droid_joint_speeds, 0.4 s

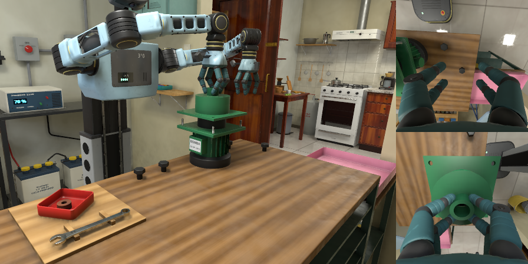R joints 110 -5 -92 63 -71 96 73, 466 90 1147, 0 0 -100, -100 7 0, 21, tips 20 -18 131, 19 19 131, -19 14 130, -19 -14 130. L joints 112 71 -97 104 -80 102 122, 447 349 1125, 0 0 -100, 2 100 0, 56, tips 19 36 131, 19 -36 131, -19 -36 131, -19 36 131. Torso joints 751. Base. Camera 1072 -701 1253, -63 74 -25, 76 65 3

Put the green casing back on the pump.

[-0.03, 0.00, -0.02, 0.03, -0.02, -0.03, 0.00, 0.95, 0.000, 0.000, 0.000, 0.000, 0.000, 0.000, 0.003, 0.000, 0.002, 0.003, 0.000, 0.003, 0.00, 0.00, 0.00, 0.00, 0.00, 0.00, 0.00, 0.50, 0.000, 0.000, 0.000, 0.000, 0.000, 0.000, 0.000, 0.000, 0.000, 0.000, 0.000, 0.000, 0.000, 0.000, 0.000, 0.000]
